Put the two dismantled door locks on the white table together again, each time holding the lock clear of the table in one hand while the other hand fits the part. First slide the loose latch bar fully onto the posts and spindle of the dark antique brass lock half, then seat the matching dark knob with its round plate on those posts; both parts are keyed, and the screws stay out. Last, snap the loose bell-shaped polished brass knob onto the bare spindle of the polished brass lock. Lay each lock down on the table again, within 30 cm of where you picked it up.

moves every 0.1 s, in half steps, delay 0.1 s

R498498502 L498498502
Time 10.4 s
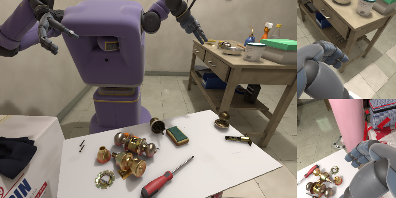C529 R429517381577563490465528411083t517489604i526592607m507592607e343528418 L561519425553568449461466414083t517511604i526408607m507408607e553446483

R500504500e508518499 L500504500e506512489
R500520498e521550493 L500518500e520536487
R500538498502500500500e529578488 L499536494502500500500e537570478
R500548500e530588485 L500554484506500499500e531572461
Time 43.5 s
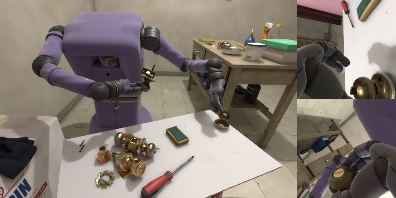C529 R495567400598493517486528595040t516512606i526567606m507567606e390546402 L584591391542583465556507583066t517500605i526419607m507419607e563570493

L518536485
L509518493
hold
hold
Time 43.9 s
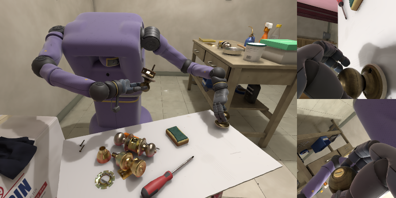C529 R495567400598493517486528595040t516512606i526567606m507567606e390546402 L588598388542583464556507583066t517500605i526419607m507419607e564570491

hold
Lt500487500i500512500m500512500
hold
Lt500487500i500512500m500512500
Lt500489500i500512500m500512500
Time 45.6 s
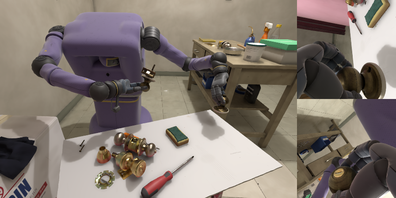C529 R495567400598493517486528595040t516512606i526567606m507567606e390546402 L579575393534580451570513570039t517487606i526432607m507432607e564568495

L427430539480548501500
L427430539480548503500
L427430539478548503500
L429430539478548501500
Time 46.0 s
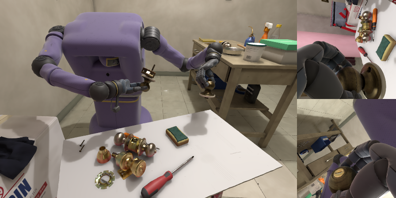C529 R495567400598493517486528595040t516512606i526567606m507567606e390546402 L563560400512571431590522538039t517487606i526432607m507432607e562570496

L429430539480548501500
L429430539480548503500
L429430537480548503500
L429432537478548501500
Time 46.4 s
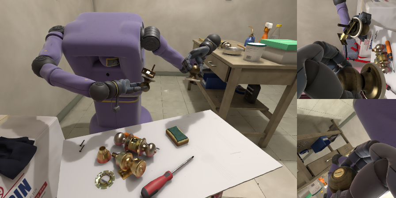C529 R495567400598493517486528595040t516512606i526567606m507567606e390546402 L547545408484559421596527501039t517487606i526432607m507432607e564570492

L429432537478548501500
L429430537480548501500
L428432535480548501500
L428432535480548503500
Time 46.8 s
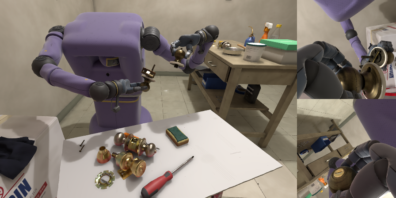C529 R495567400598493517486528595040t516512606i526567606m507567606e390546402 L531530416455547424590524463039t517487606i526432607m507432607e568567483

L435454526484540502500
L445490508488526502500
L463510497492514501500
L484506498
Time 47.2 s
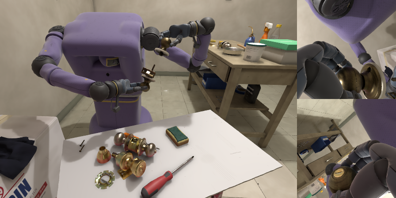C529 R495567400598493517486528595040t516512606i526567606m507567606e390546402 L517524420436539433577520439039t517487606i526432607m507432607e571564478

hold
hold
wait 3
L500498502
hold
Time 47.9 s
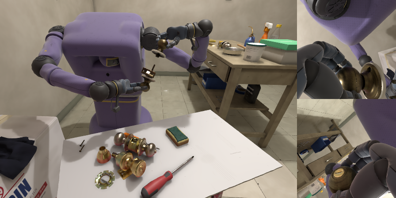C529 R495567400598493517486528595040t516512606i526567606m507567606e390546402 L516525419436538433576520438039t517487606i526432607m507432607e570565478

L498498502
hold
hold
L495508495
Rt508547480 L492520489500500502500
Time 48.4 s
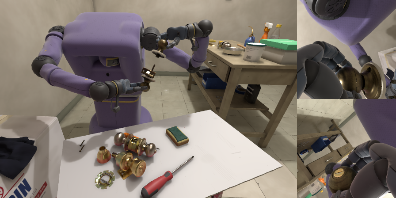C529 R495567400598493517486528595040t516512606i526567606m507567606e390546402 L516525419436538433576520438039t517487606i526432607m507432607e570565478

L490524487
L488522490
L491512495
hold
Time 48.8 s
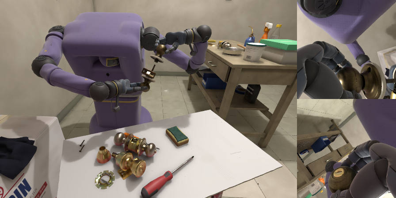C529 R495567400598493517486528595040t517512606i526567606m507567606e390546402 L514531416435538434576521438039t517487606i526432607m507432607e569567479

hold
L500498500504498501500
L502498498
L499502496
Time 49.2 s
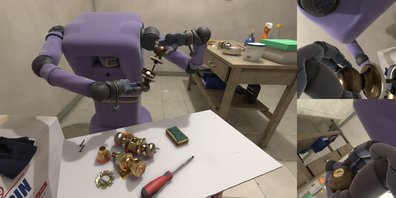C529 R495567400598493517486528595040t517512606i526567606m507567606e390546402 L515532416436538434576522439039t517487606i526432607m507432607e569567479

L493506497502500500500
L492510497
L492508497
L496504499
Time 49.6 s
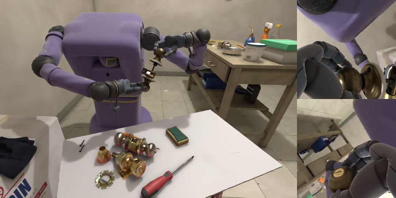C529 R495567400598493517486528595040t517512606i526567606m507567606e390546402 L514534414436539434576523439039t517487606i526432607m507432607e569567479

hold
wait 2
L496496503498500500500
L496498501
L494504499
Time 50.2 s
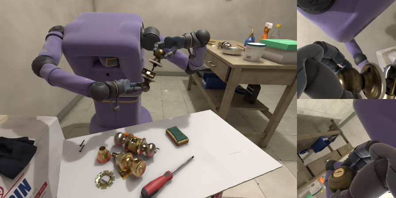C529 R495567400598493517486528595040t517512606i526567606m507567606e390546402 L513535414436539434576523439039t517487606i526432607m507432607e568568480

L492510497
L490512497
L492512497
Rt506547480 L491512495
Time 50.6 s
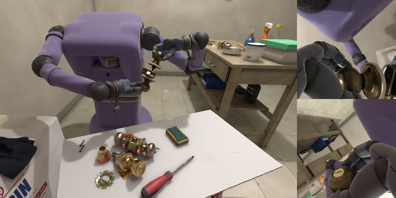C529 R495567400598493517486528595040t517512606i526567606m507567606e390546402 L512538413436539434576523439039t517487606i526432607m507432607e567569480

L491512495
hold
L496500503
hold
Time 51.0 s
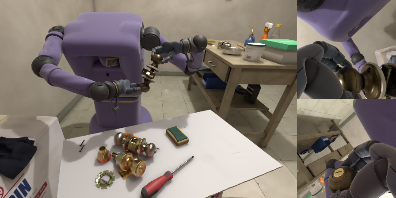C529 R495568400598493517486529595040t517512606i526567606m507567606e390546402 L511540412436538434576523439039t517487606i526432607m507432607e567569481

hold
L496498503499498496500
L494496503499496492500
L496496499505500493500
